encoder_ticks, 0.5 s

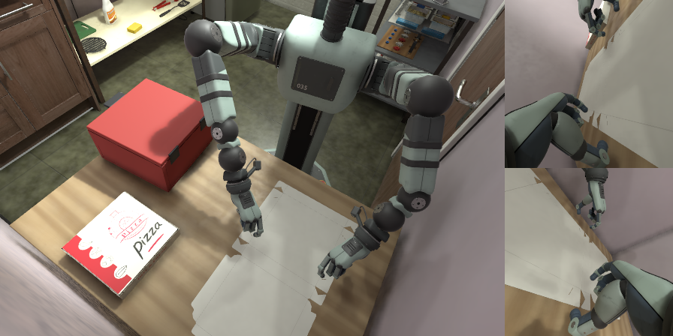R joints 121 16 33 95 3 2 -60, 585 -36 34, 20 4 -98, 61 78 15, 38, tips 12 4 96, 12 74 97, 5 36 62, -8 34 56. L joints 125 5 -16 93 -40 13 -52, 623 211 36, 37 5 -93, -67 71 -22, 38, tips 12 -5 96, 13 -74 97, 5 -37 62, -8 -34 55. Torso joints 625. Base. Camera 939 41 800, -57 -14 -81, -35 93 8
3424,2228,2429,3128,2083,2075,1361,38,12,4,96,12,74,97,5,36,62,-8,34,56,3475,2105,1870,3105,1592,2195,1455,38,12,-5,96,13,-74,97,5,-37,62,-8,-34,55,625,0,0,2048

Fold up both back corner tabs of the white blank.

3313,2178,2400,2868,1992,1874,1242,38,12,4,96,13,75,96,5,36,62,-8,34,56,3289,2127,1892,2735,1543,2050,1422,38,13,-5,95,13,-74,97,5,-37,62,-8,-34,56,626,0,0,2048
